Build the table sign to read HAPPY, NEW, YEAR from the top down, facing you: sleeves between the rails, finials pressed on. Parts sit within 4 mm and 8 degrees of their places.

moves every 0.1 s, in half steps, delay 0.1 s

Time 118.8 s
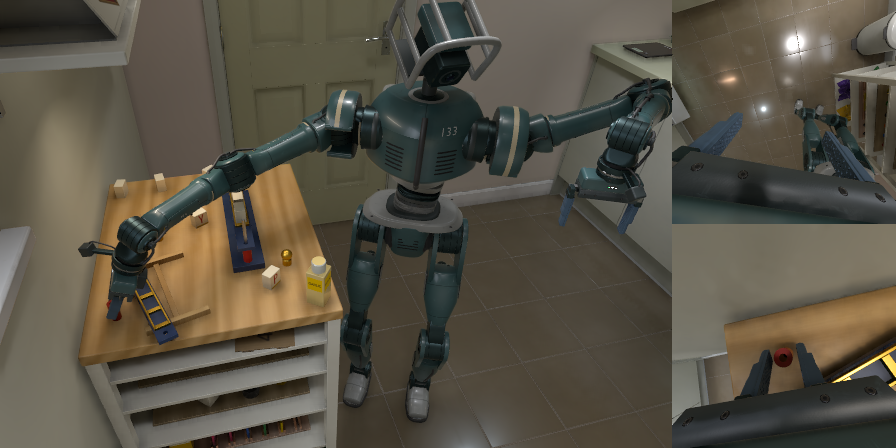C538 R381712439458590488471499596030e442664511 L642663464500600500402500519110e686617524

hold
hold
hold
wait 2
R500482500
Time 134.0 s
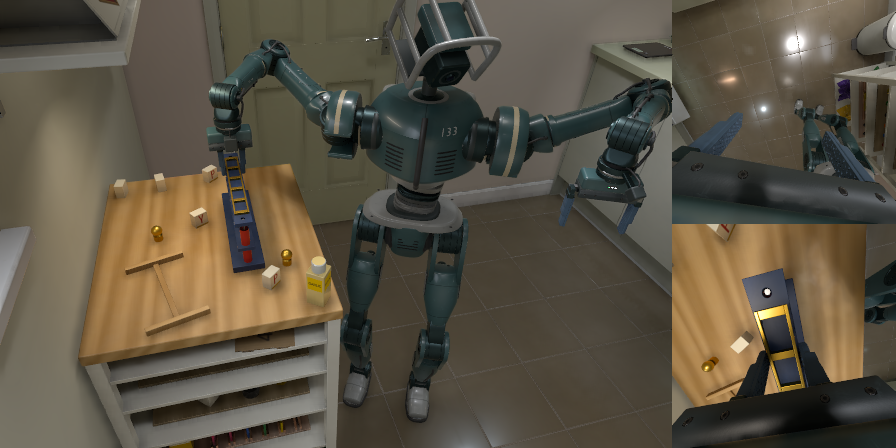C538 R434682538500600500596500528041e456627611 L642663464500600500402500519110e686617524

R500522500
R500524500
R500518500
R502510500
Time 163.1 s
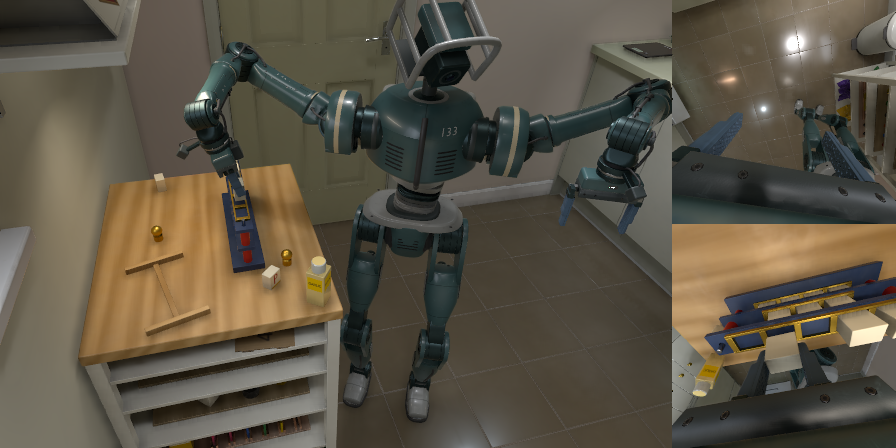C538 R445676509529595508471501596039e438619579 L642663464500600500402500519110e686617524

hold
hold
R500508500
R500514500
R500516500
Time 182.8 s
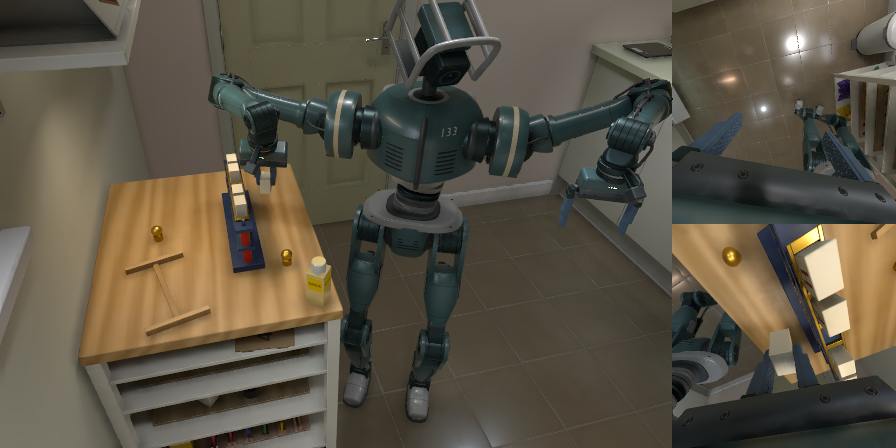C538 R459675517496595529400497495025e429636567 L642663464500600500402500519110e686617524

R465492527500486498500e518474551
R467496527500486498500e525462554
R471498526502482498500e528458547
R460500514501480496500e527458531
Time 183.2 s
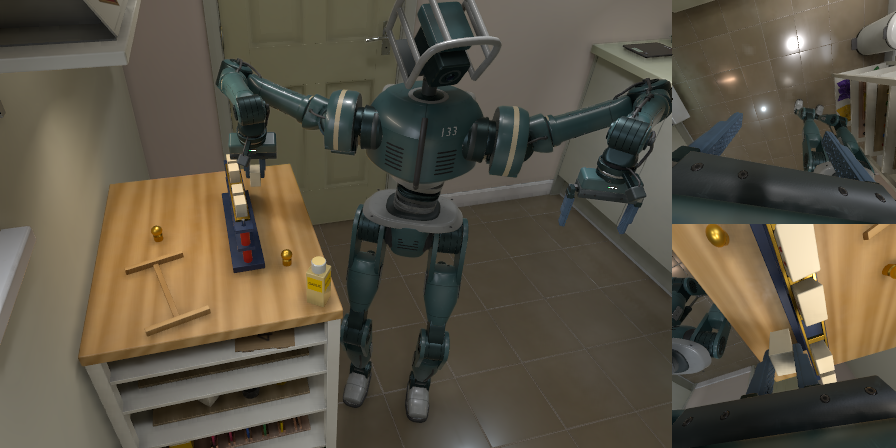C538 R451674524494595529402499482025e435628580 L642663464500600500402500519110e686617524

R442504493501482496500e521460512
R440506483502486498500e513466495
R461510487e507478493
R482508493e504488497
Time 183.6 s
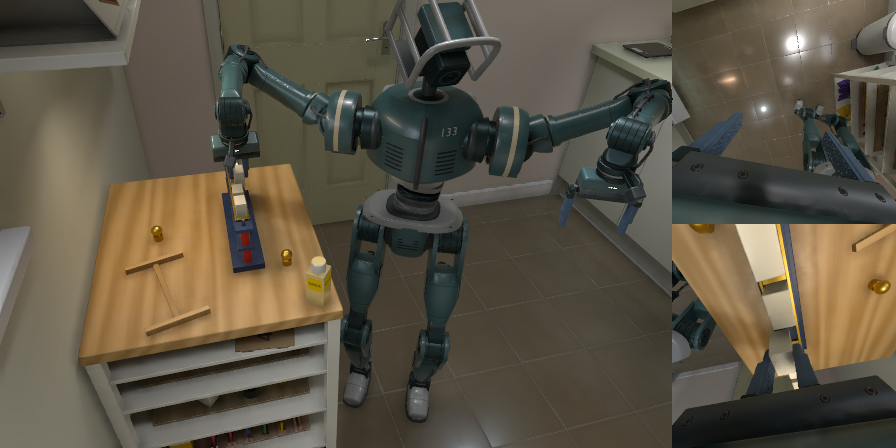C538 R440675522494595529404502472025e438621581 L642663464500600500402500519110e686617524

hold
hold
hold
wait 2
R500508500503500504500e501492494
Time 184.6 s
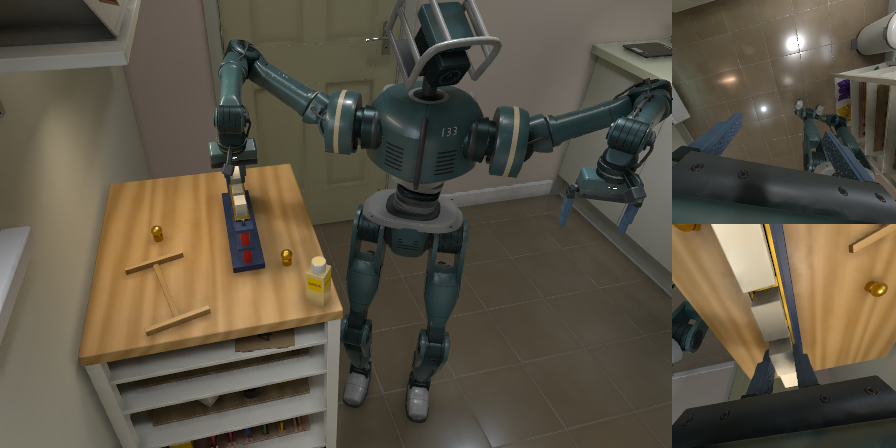C538 R439679522491595531404500473025e439617579 L642663464500600500402500519110e686617524

R500512500
hold
hold
hold
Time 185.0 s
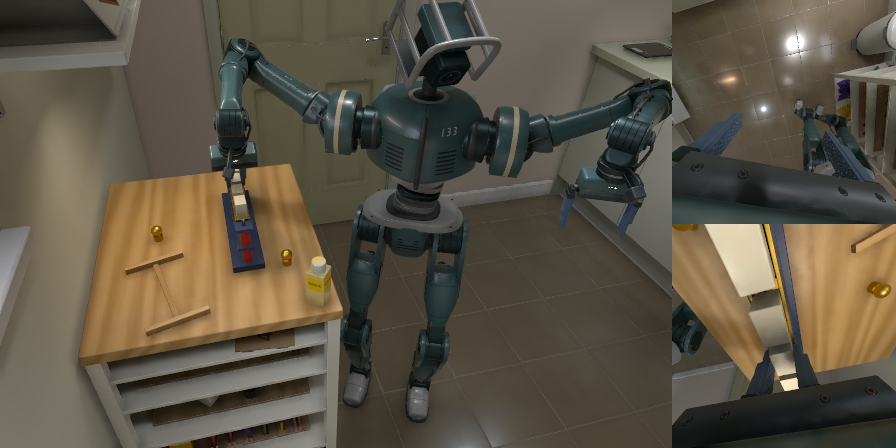C538 R439680522491595531404500473025e439617579 L642663464500600500402500519110e686617524

R500502500500500500514
hold
hold
hold
R500488500500500500510e506488501
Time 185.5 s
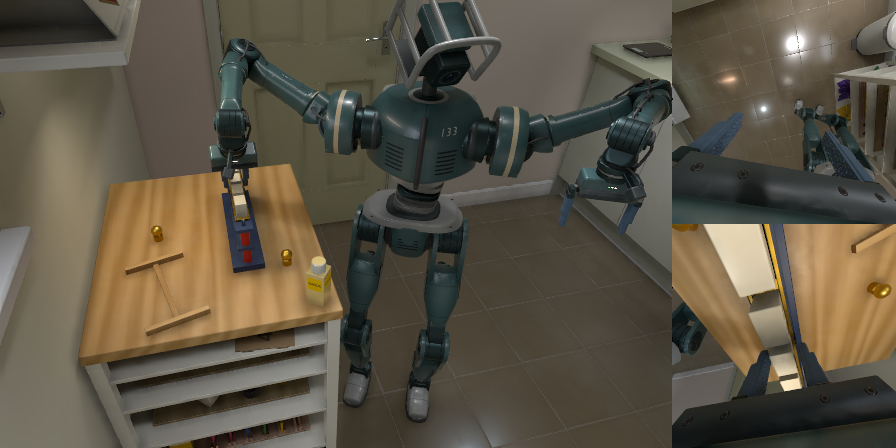C538 R439681522491595531404500473039e439617579 L642663464500600500402500519110e686617524

R502470500e519468502
R507450503e527458505
R517436505e536448507
R530442508e541448510
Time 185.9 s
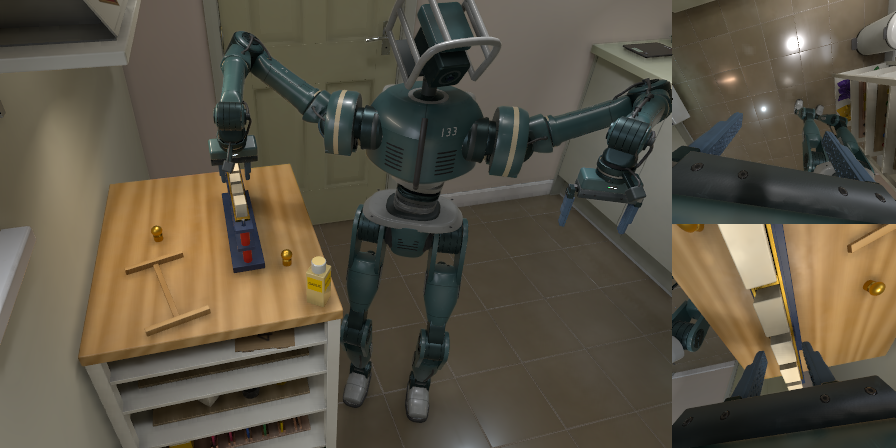C538 R440675522491595531404500473049e443612579 L642663464500600500402500519110e686617524

R545466513e533466512
R552494504
R549518480496500499500
R548542454489500496500
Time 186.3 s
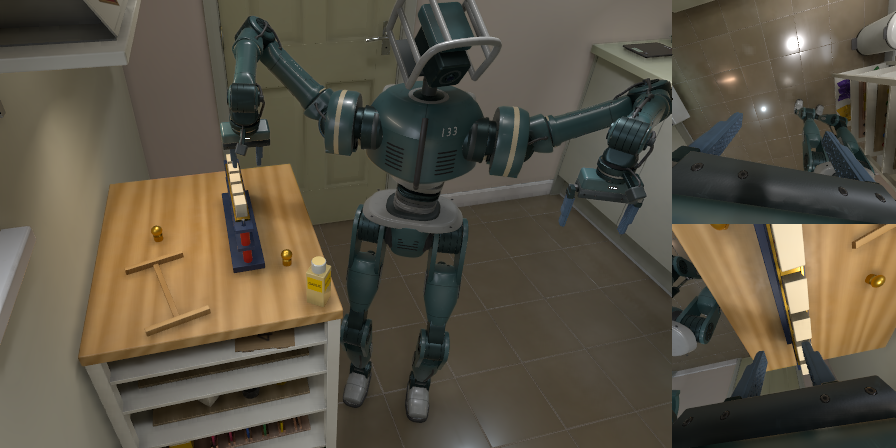C538 R448666523491595531404500472049e449604581 L642664464500600500402500519110e686617524

R552560433482500493500e463522448
R556570424476500493500
R557576419474500491500
R555578418473500489500
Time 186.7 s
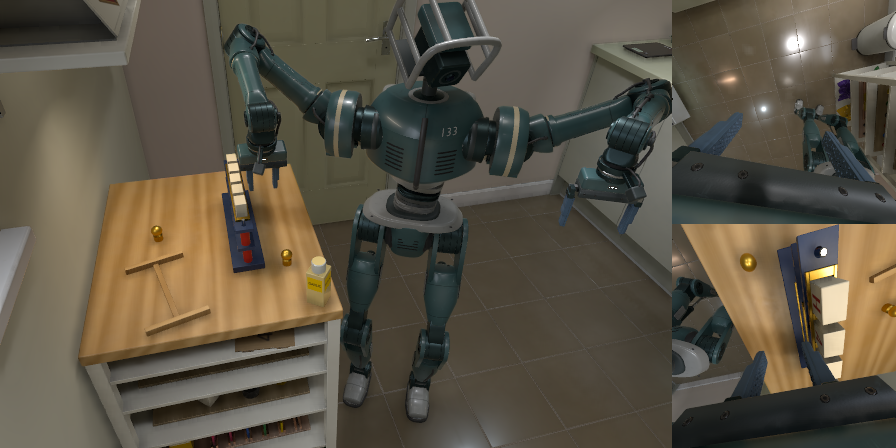C538 R460678510494598519404500473049e443607570 L642663464500600500402500519110e686617524

R553578416473500489500
R544576424478500492500
R533570442487500496500
R521556463
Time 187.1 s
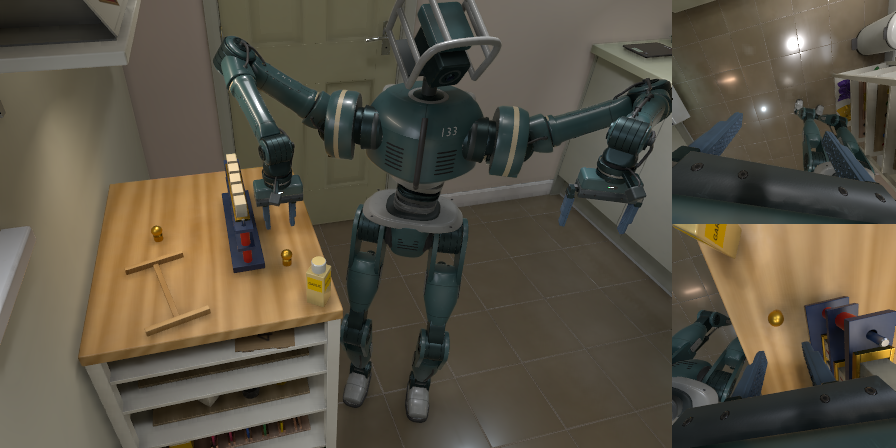C538 R471695493500600502404501473049e440609553 L642663464500600500402500519110e686617524

R509538482498500498500
R501522496
hold
R500502500
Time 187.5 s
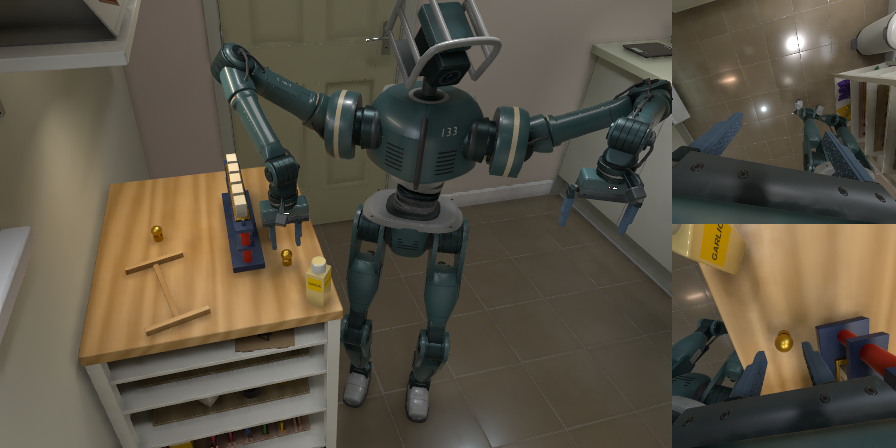C538 R473704488501600500404501473049e441609543 L642663464500600500402500519110e686617524

hold
hold
hold
R500516500500500500493
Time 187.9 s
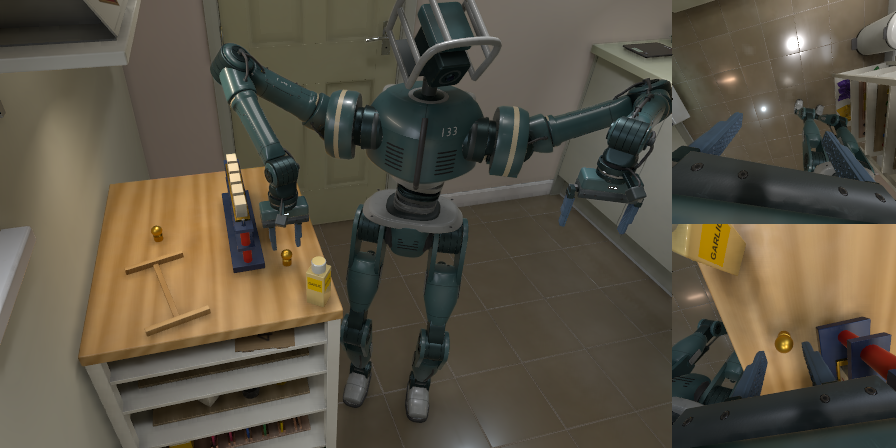C538 R474704488501600500404501473049e440610543 L642663464500600500402500519110e686617524

R500532498
R500538498
R500534500
R500526500
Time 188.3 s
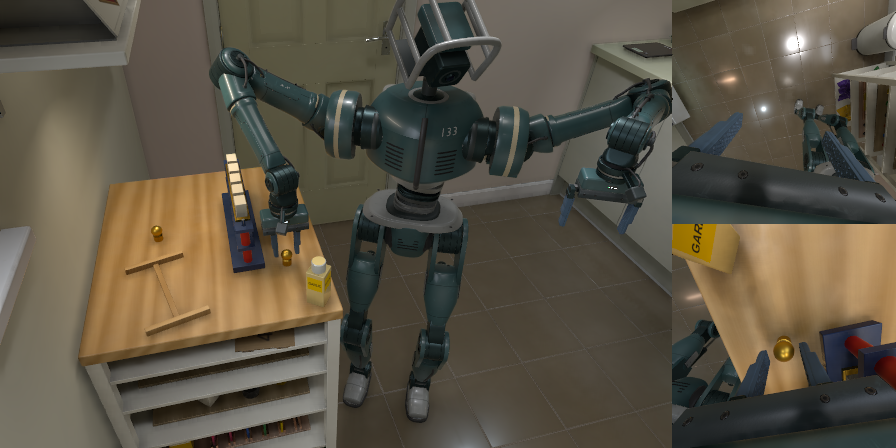C538 R473712488501600500404501473042e440611538 L642663464500600500402500519110e686617524

R500516500
R500508500
hold
hold
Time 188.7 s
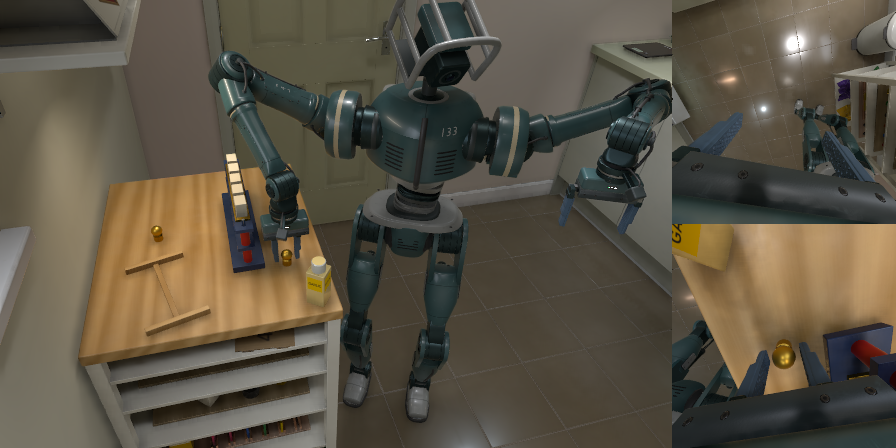C538 R473714488501600500404501473042e440612537 L642663464500600500402500519110e686617524

R502498500500500500460
R502500500500500500460
R500500500500500500461
hold
hold
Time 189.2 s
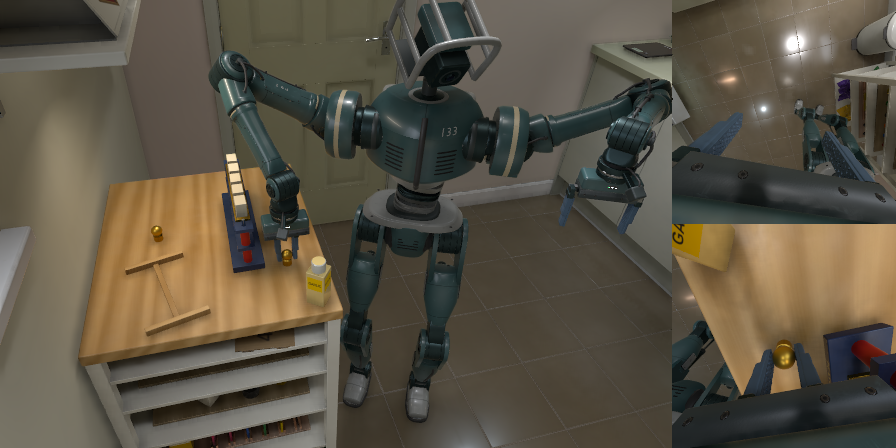C538 R474714488501600500404501473028e441612537 L642663464500600500402500519110e686617524

hold
hold
hold
R500480500
R500458500
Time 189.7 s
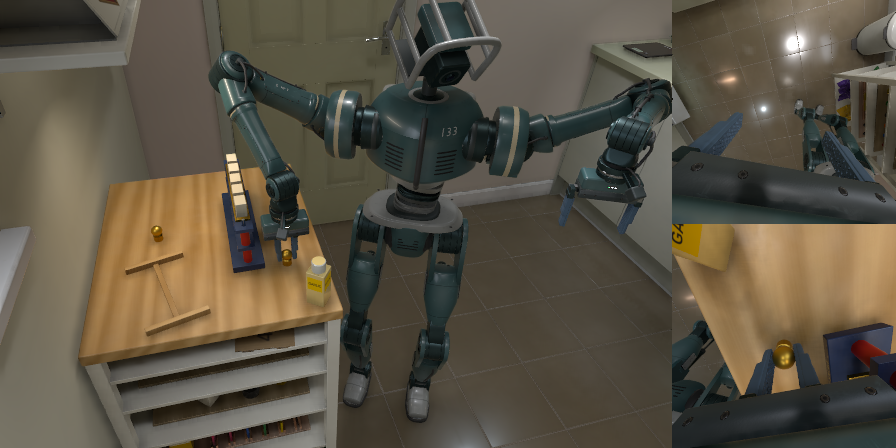C538 R474713488501600500404501473027e440612537 L642663464500600500402500519110e686617524

R498430500
R492408502
R472398502
R455400501
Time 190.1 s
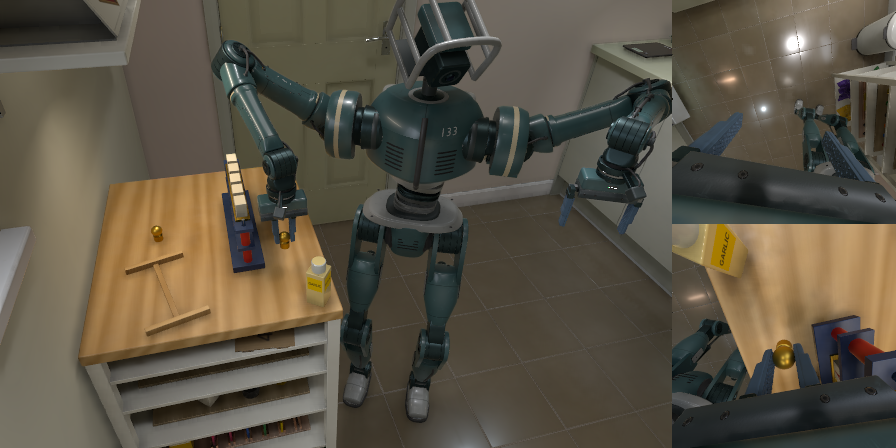C538 R472696488501600500404501473027e441609546 L642663464500600500402500519110e686617524

R449420500
R449440500
R443448499
R439450500
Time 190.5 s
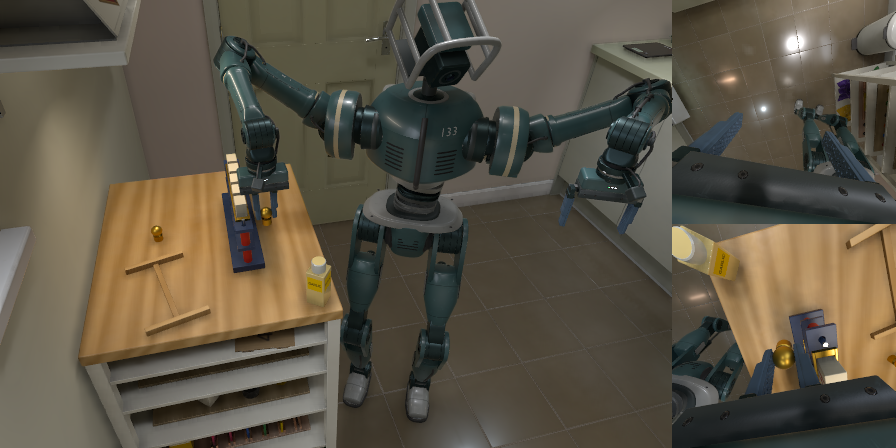C538 R461680488502600500404502473027e439610558 L642663464500600500402500519110e686617524

R443458499
R449472500
R467492498
R484508499
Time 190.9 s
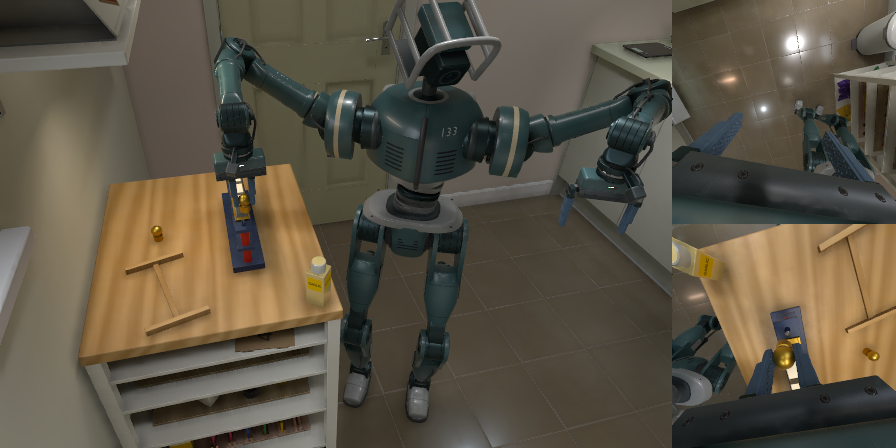C538 R449672488502600500404502473027e438611562 L642663464500600500402500519110e686617524

R494510499
hold
hold
hold
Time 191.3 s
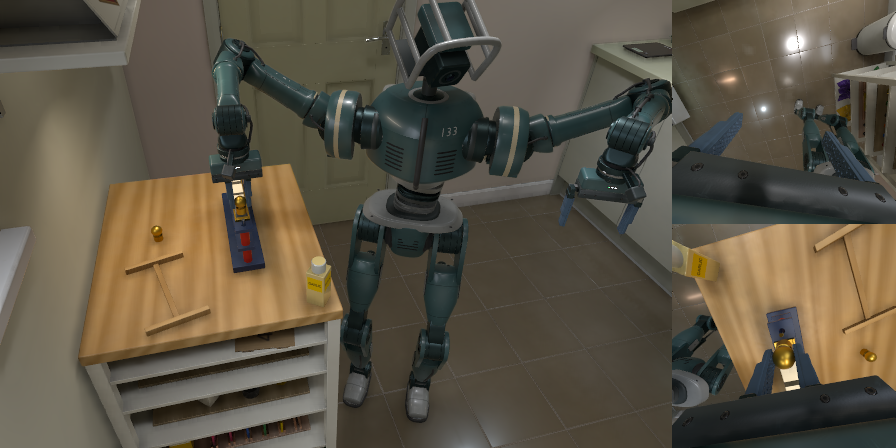C538 R448673488501600500404501473027e438612562 L642663464500600500402500519110e686617524

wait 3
R504504489
R508508478
R506514480
R502516491
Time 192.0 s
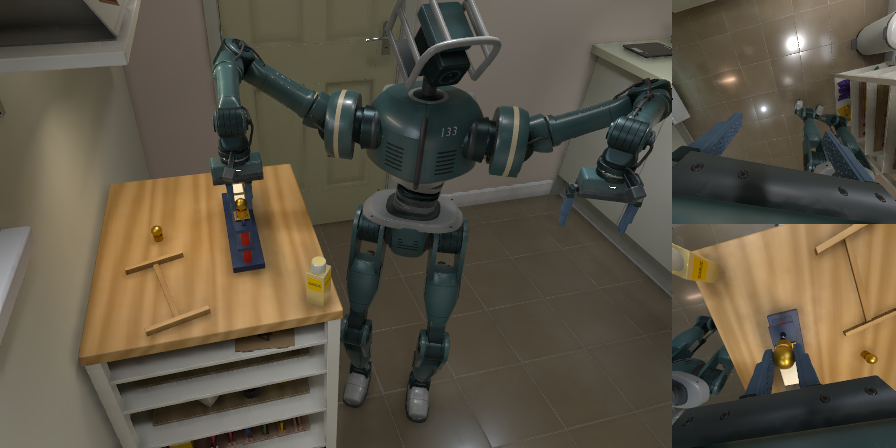C538 R449674486501600500404501473027e438611560 L642663464500600500402500519110e686617524

R500516498
R500514500
R500510500
hold
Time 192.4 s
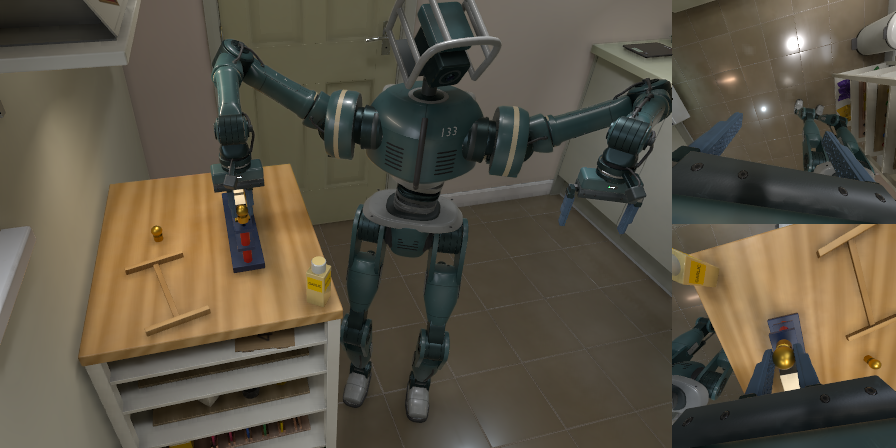C538 R449678485501600500404501473027e438612558 L642663464500600500402500519110e686617524

hold
hold
R500508500
R500516500
R500522500
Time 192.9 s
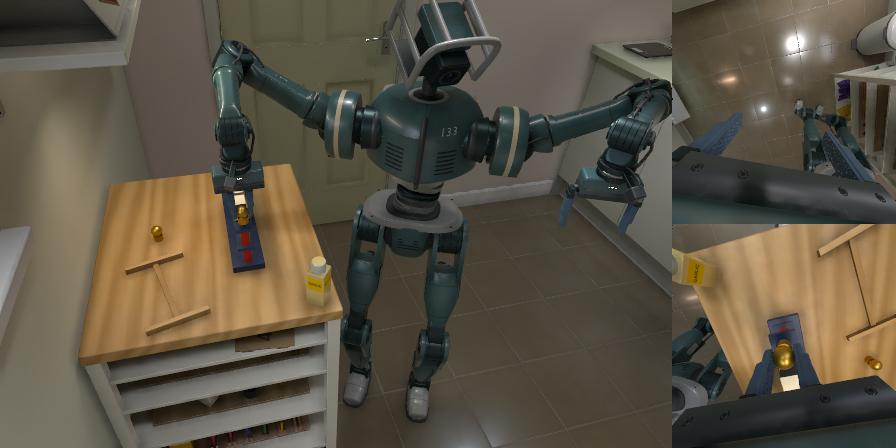C538 R449679485501600500404501473027e438612558 L642663464500600500402500519110e686617524

R500522500
R500530500
R498538500
R498544502
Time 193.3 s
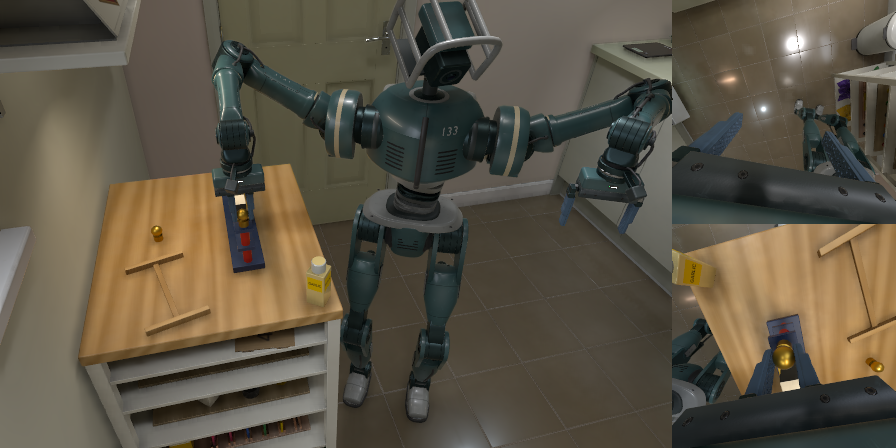C538 R449680485500600499404500473027e438612558 L643663464500600500402500519110e686617524

R498548502
R498544502
hold
hold
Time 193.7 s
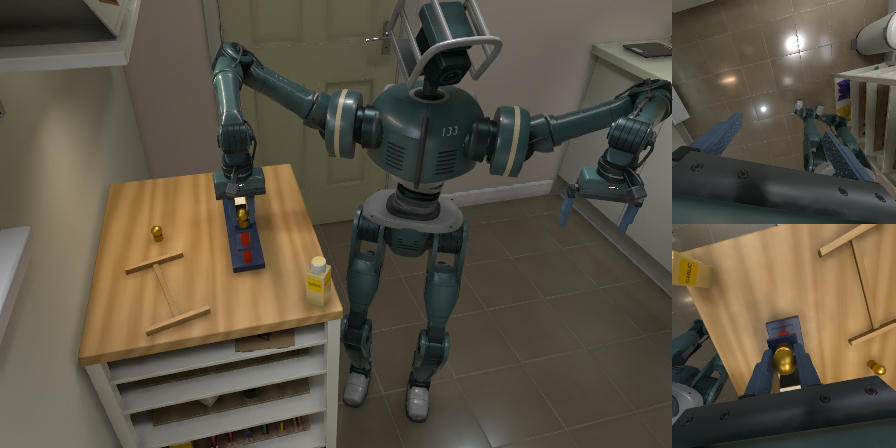C538 R449683484500600499404500472028e437613557 L643664464500600500402500519110e686617524

R498520502
R499510504
R498502502
R498496502
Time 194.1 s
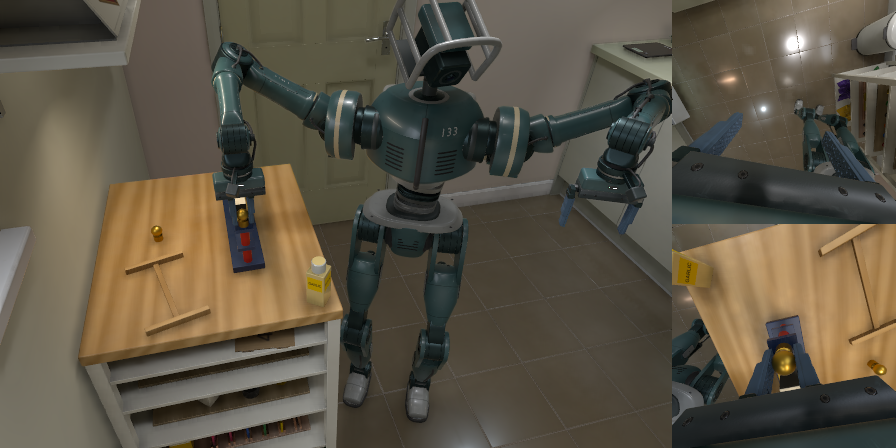C538 R449683484500600500404500473027e437613557 L642664464500600500402500519110e686617524

hold
R500494502
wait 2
R500494502502500498515
hold
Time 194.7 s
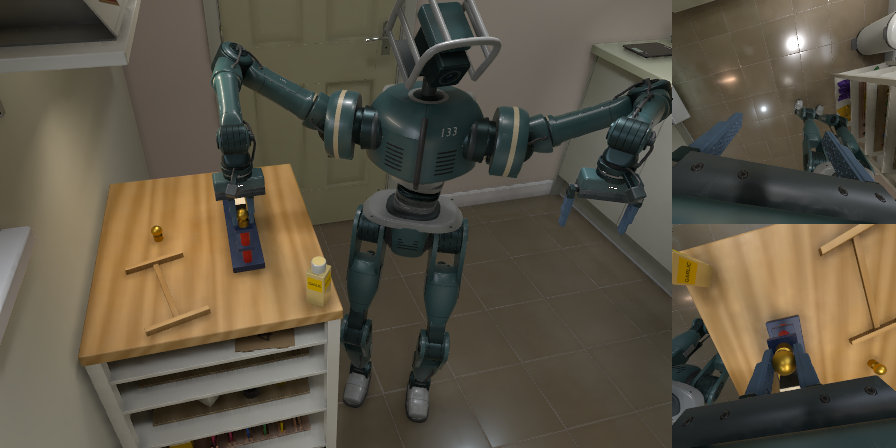C538 R449683484500600500404500473027e437613557 L642663464500600500402500519110e686617524

R500496502
hold
R500490500500500500507
R500470500
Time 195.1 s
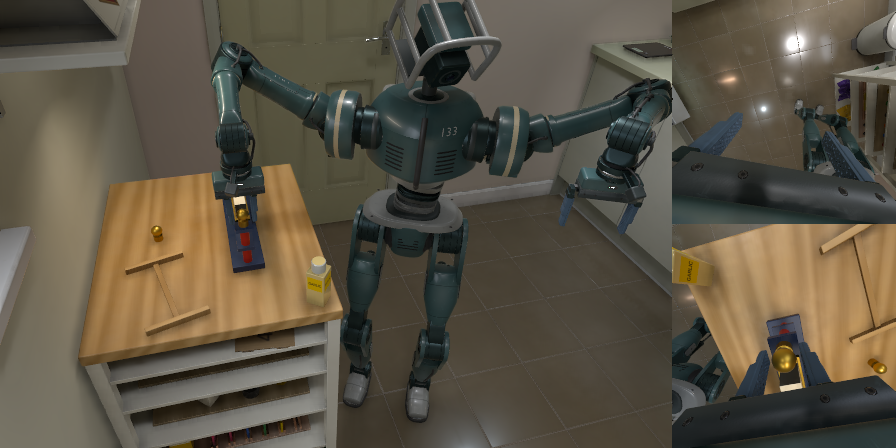C538 R449682485501600501404501473047e437613557 L642663464500600500402500519110e686617524

R496448499
R485434497
R470438492
R455460487
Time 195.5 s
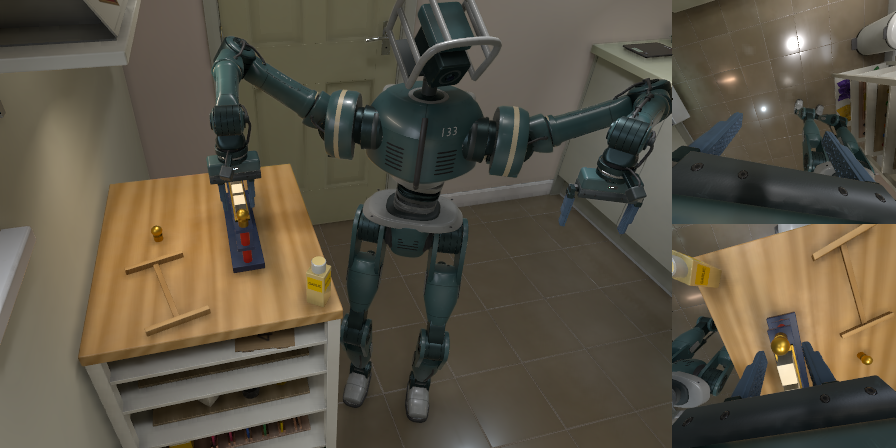C538 R446668484501600500404501473049e440609559 L642663464500600500402500519110e686617524

R443490491
R435512501
R424532517
R411550536
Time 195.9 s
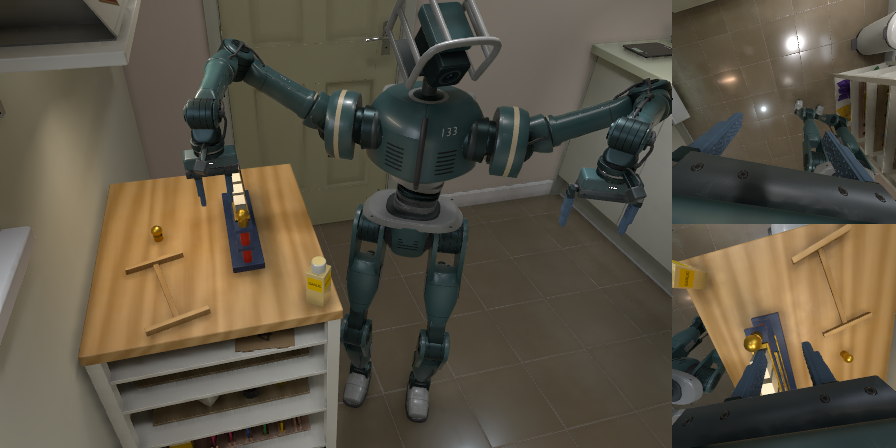C538 R434669484501600500404501472049e438611558 L642663464500600500402500519110e686617524

R405560547
R406560549
R408562551
R406562551e491538528
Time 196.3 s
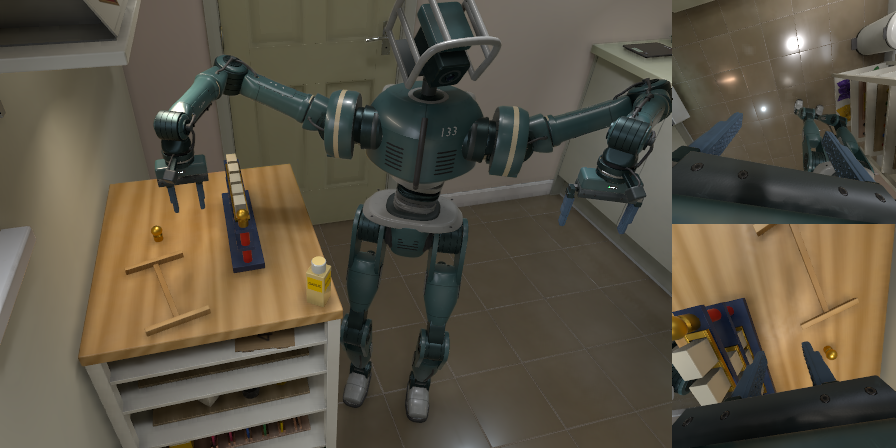C538 R411683495502600500404502472049e432627567 L642663464500600500402500519110e686617524

R406562549
R408562549
R415562545
R428556539
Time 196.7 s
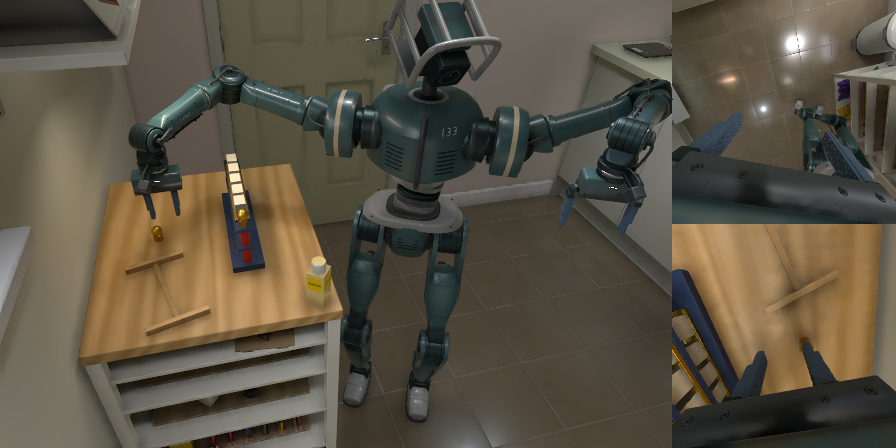C538 R394696505502600501404502472049e431632569 L642663464500600500402500519110e686617524

R451544528
R474532513
R491518504
R498508500
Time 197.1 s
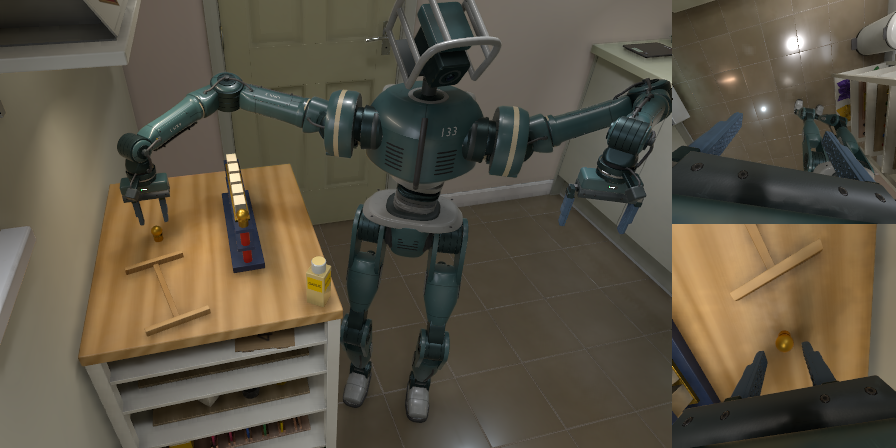C538 R385705510501600501404501472049e429637569 L642663464500600500402500519110e686617524

hold
hold
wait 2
R500516500498500500493
R500532500
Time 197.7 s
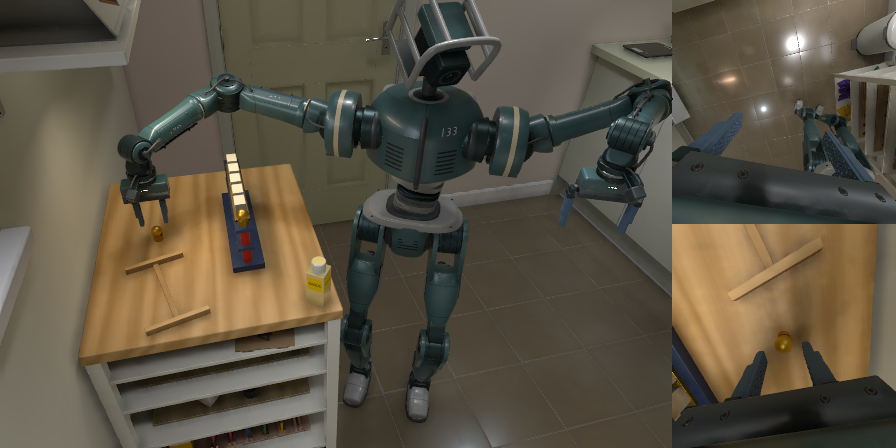C538 R385705510501600501404501472049e429637569 L642663464500600500402500519110e686617524

R500538500
R500536500
R500526500
R500516500
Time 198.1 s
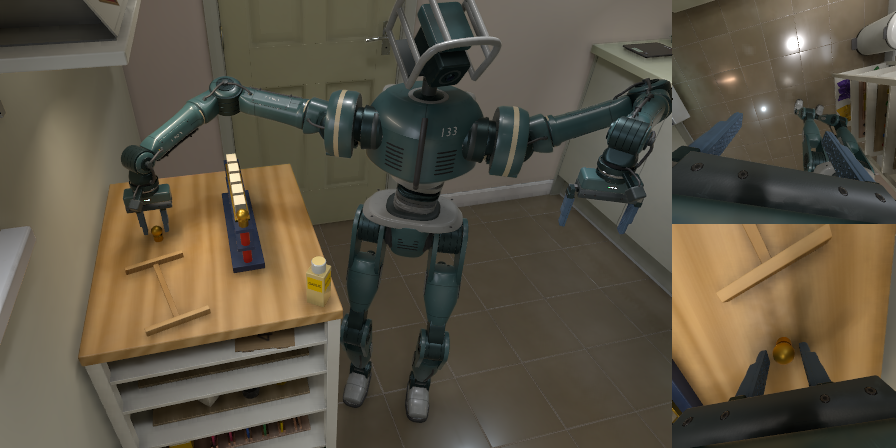C538 R385714510501600500404501472042e429640568 L642663464500600500402500519110e686617524

R500508500
hold
hold
R500500500500500500460
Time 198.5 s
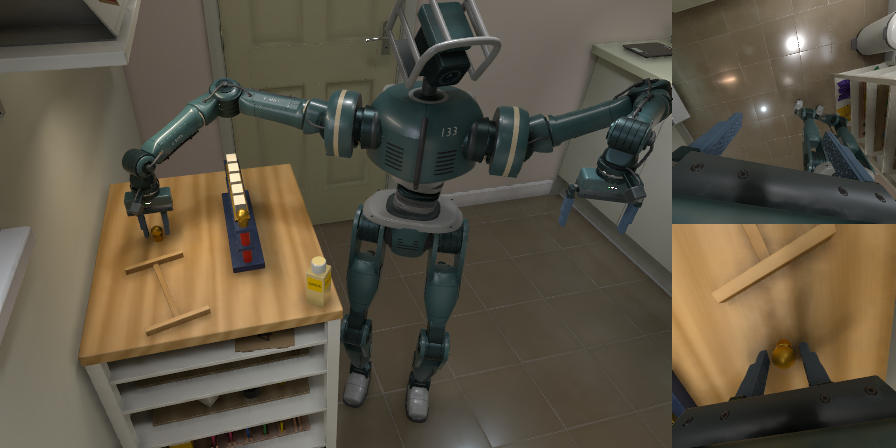C538 R385715510501600500404501472042e429640568 L642663464500600500402500519110e686617524

R500500500500500500460
R500500500500500500460
hold
hold
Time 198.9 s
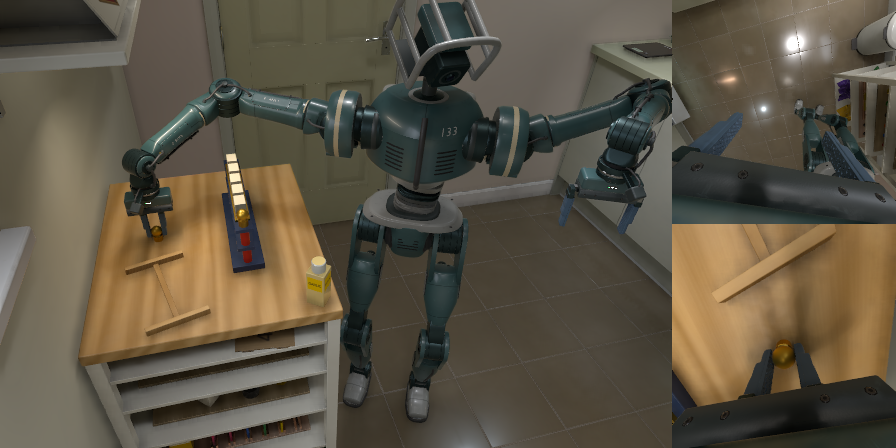C538 R385715510501600500404501472028e429640568 L642663464500600500402500519110e686617524

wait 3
R500480500
R505460503
R518448521500498500500
R537444542500494500500
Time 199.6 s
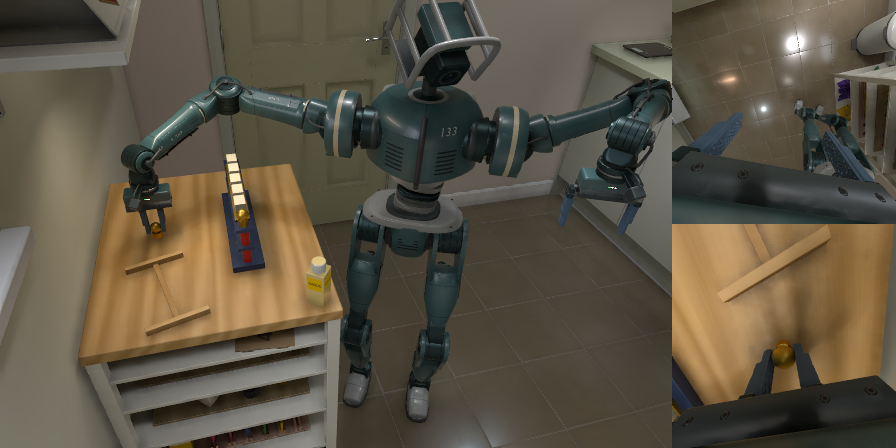C538 R385711510501600500404501472028e429638569 L642663464500600500402500519110e686617524

R551440563500484500500
R565440579500474500500
R570442586502470498500
R571442588502468498500
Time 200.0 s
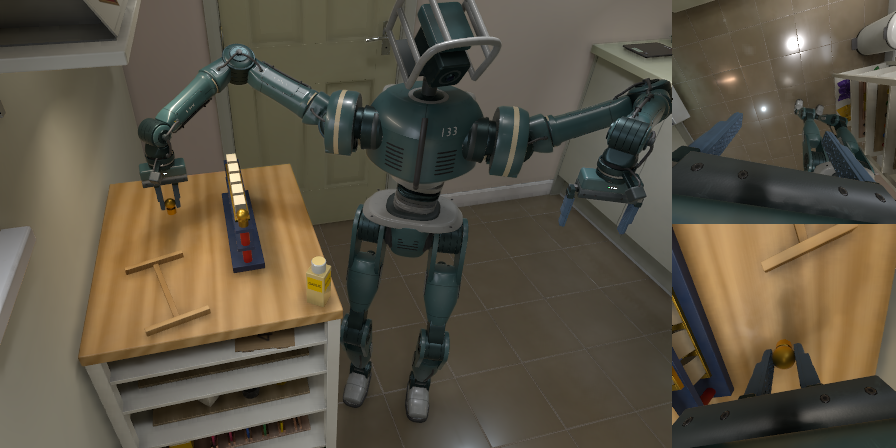C538 R397696525499600500409499459028e443615585 L642663464500600500402500519110e686617524

R570442586502468498500
R570440584502468498500
R570440584502468498500e578510597
R570442584500470498500e570552606
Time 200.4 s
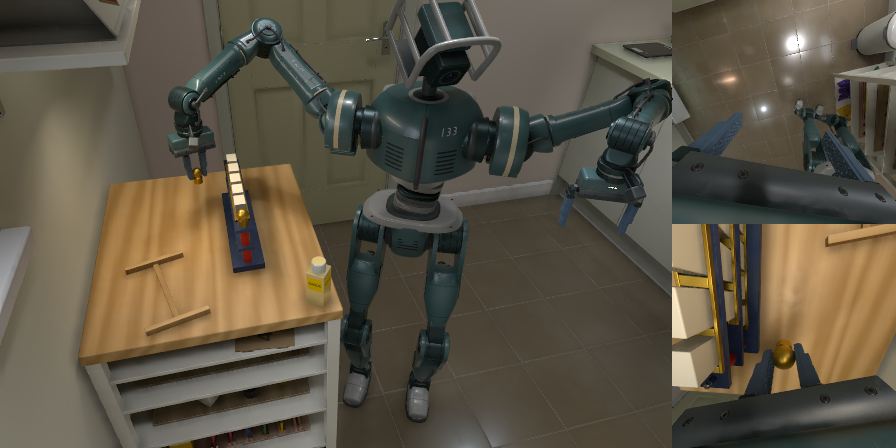C538 R411685541500600500419500441028e456608598 L642663464500600500402500519110e686617524

R560454574500478498500e557566591
R545466560502488500500e540568566
R528482537504494499500e518556539
R514496520e504540522
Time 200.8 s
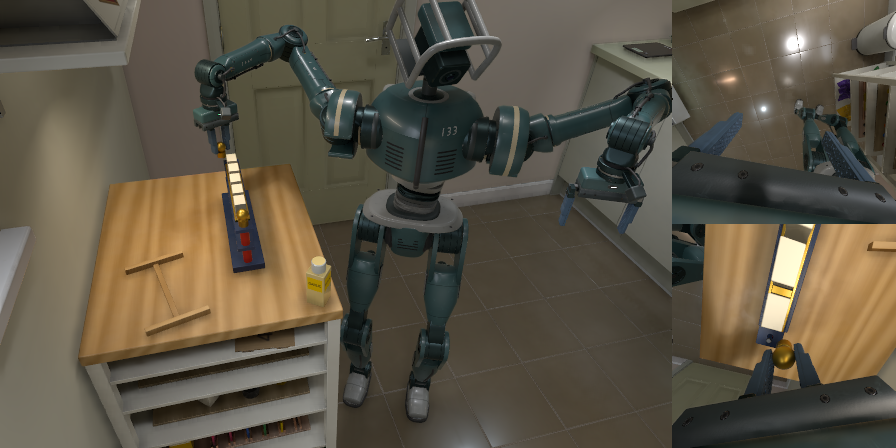C538 R424674557501600499430499428028e470621617 L642663464500600500402500519110e686617524

R505500507e500520510
R500500502
hold
hold
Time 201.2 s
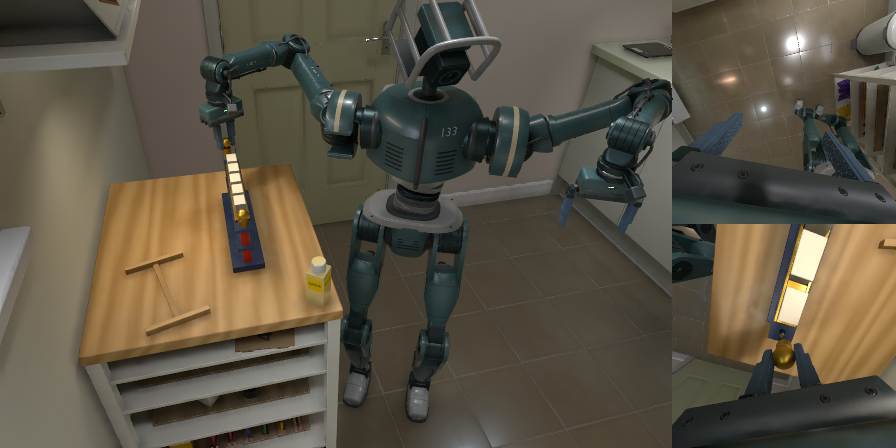C538 R426674560501600500431501428028e470626620 L642663464500600500402500519110e686617524

hold
R500500500
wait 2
R509504492e493518504
R518508486e489530506
R514512489e491524504
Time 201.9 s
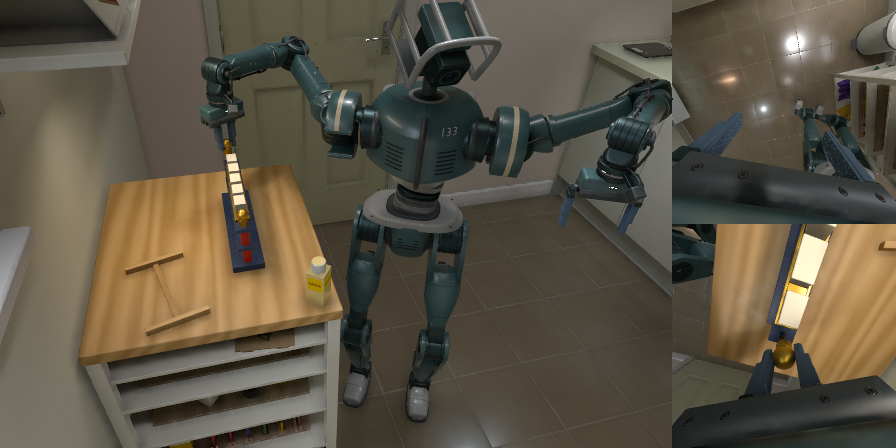C538 R428675558501600500431501428028e469629621 L642663464500600500402500519110e686617524

R507516495
R502516500
R500514500
R500510500
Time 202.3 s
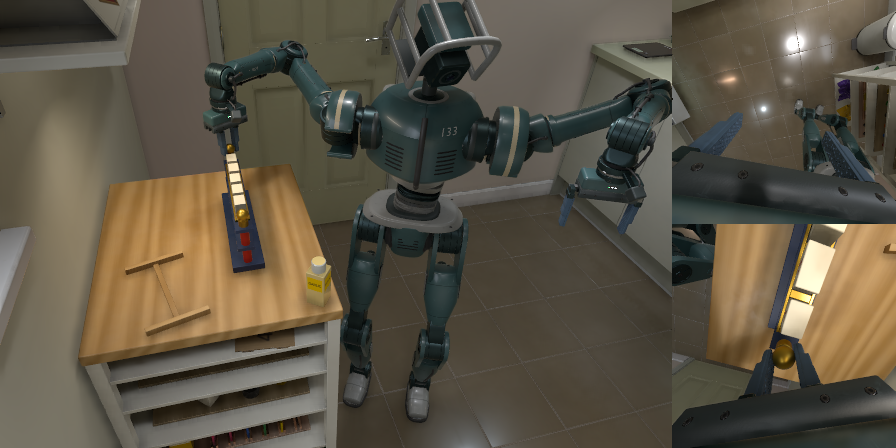C538 R429677557501600500431501428028e468631621 L642663464500600500402500519110e686617524

R500504500
hold
hold
R500508500
R500516500
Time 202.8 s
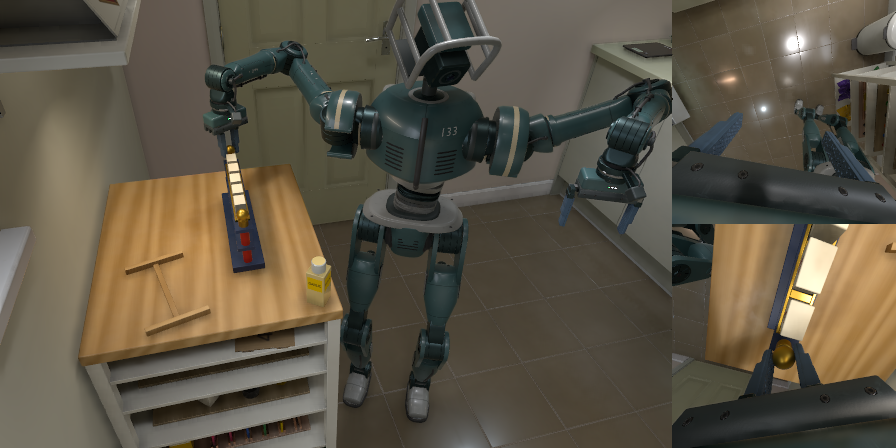C538 R429678557501600500431501428028e468631621 L642663464500600500402500519110e686617524

R500520500
R500522500
R500530500
R498536500
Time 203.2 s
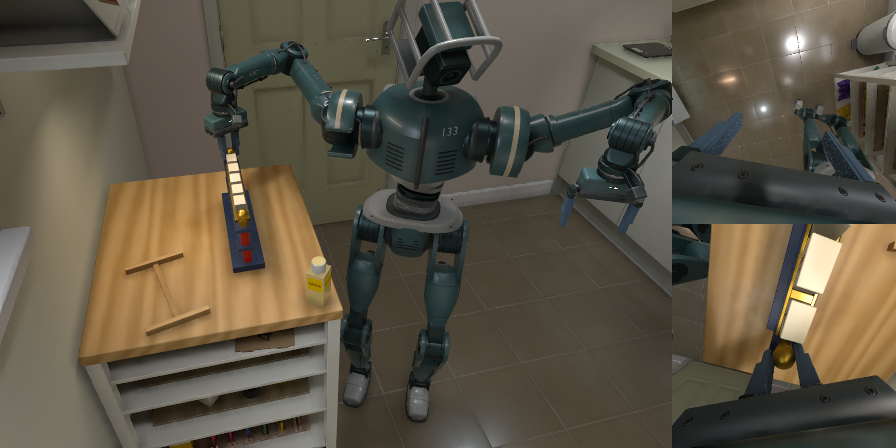C538 R429680557500600500431500428028e468631621 L643664464500600500402500519110e686617524

R498544502
R498548502
R498546502
hold
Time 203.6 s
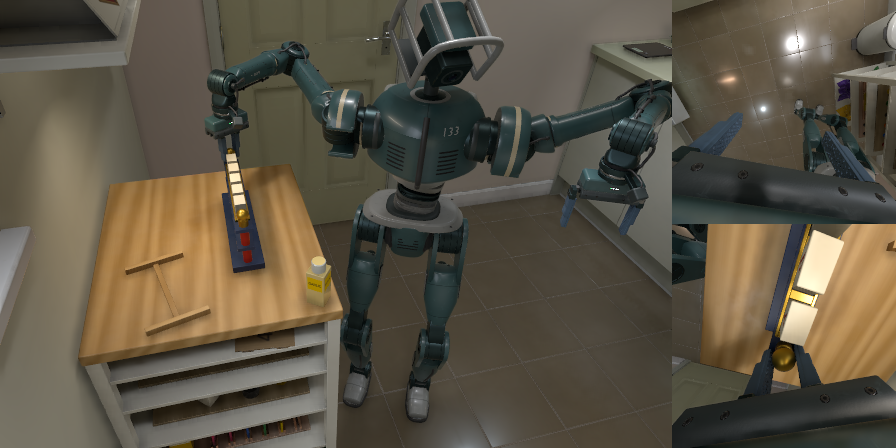C538 R429682557500600499431499428029e469632621 L643664464500600500402500519110e686617524

hold
hold
R500522502
R500510502
R500502502
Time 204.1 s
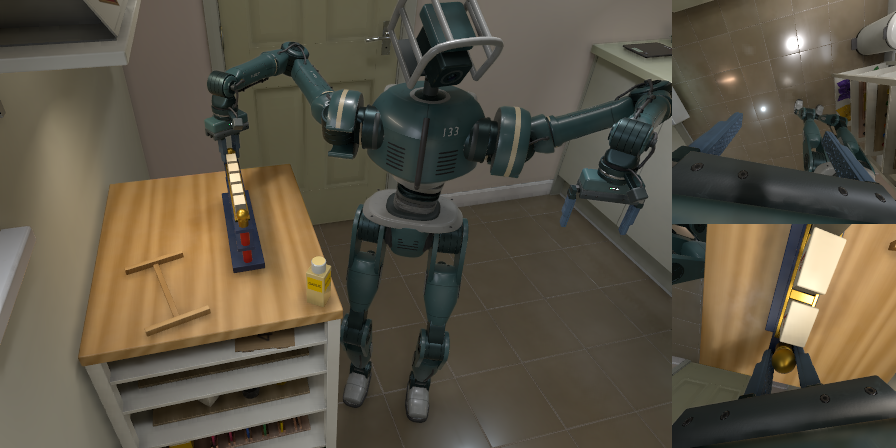C538 R429682557500600499431499428028e469632621 L643664464500600500402500519110e686617524

R500496502
R500494502
hold
hold
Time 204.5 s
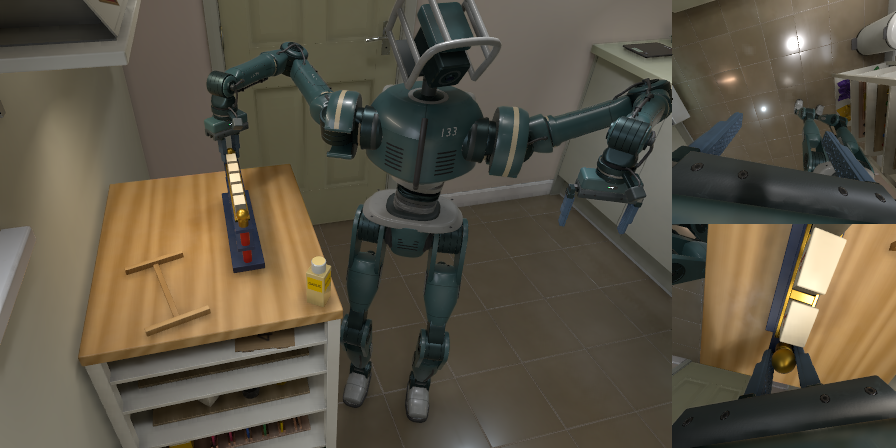C538 R429682557500600499431500428028e469632621 L642663464500600500402500519110e686617524

hold
R500494502502500498514
hold
hold
hold
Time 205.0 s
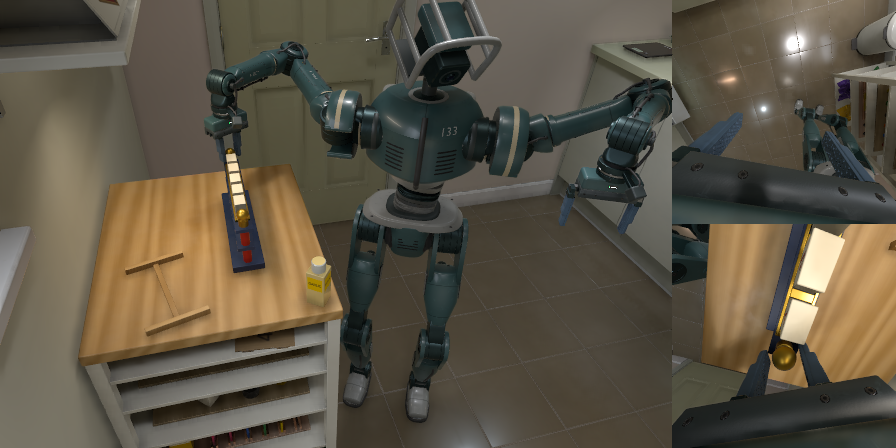C538 R429681557501600500431500428042e469632621 L642663464500600500402500519110e686617524

R500492500500500500528
R500472500
R504446497
R505424495
